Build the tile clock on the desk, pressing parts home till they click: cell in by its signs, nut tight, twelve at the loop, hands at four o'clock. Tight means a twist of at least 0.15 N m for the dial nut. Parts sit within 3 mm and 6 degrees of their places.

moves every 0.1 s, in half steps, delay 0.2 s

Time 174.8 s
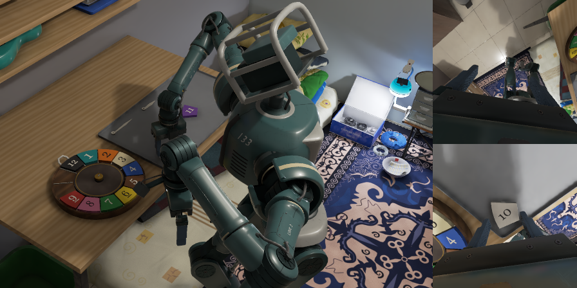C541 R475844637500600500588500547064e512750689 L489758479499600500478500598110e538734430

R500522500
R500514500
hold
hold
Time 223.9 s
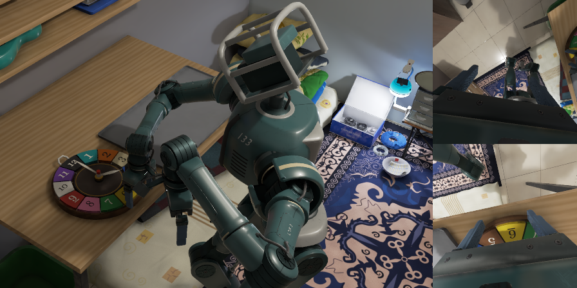C541 R457843579500600500448500415092e476795651 L490758479499600500478500598110e538734430

R479508512
R472502517
R458498526
R447498535
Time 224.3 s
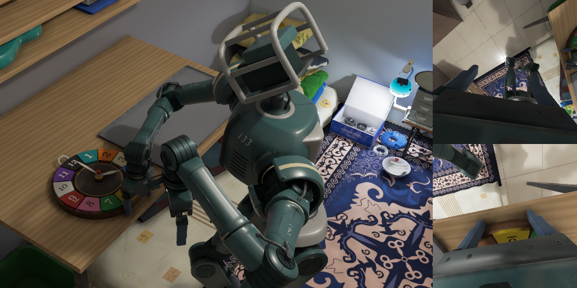C541 R455851580500600500448500415092e477796652 L490758479499600500478500598110e538734430

R437498538
R437498538
R437500538
R439500537
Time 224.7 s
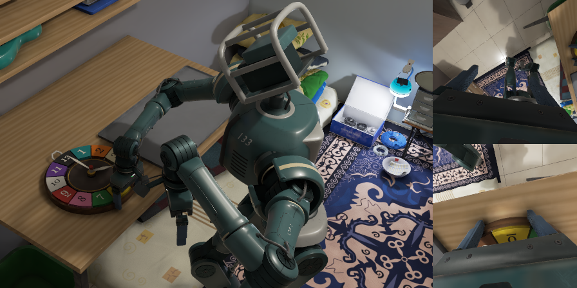C541 R445851586501600500448500414092e477793654 L490758479499600500478500598110e538734430

R437500538
R436498541
R437498538
R439498537
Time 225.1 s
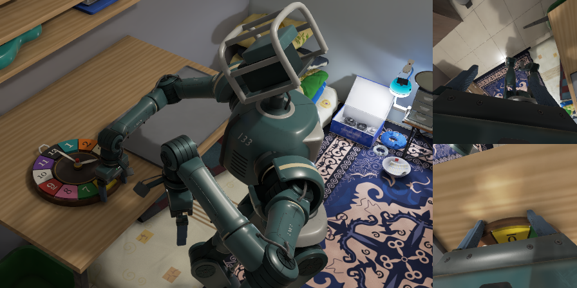C541 R433851593501600500448500414092e476791655 L490758479499600500478500598110e538734430

R439500537
R439500537503502501500
R439500537
R441500537501500502500
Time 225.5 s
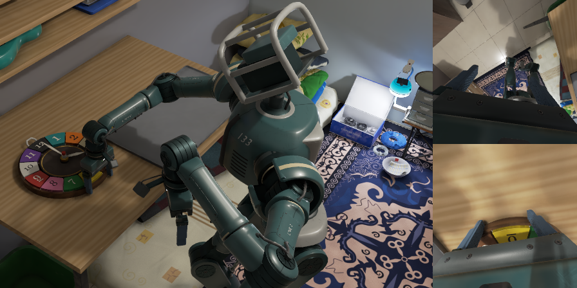C541 R422851600501600499448500414092e473788654 L490758479499600500478500598110e538734430

R439500537
R439500537
R441498537
R450498531
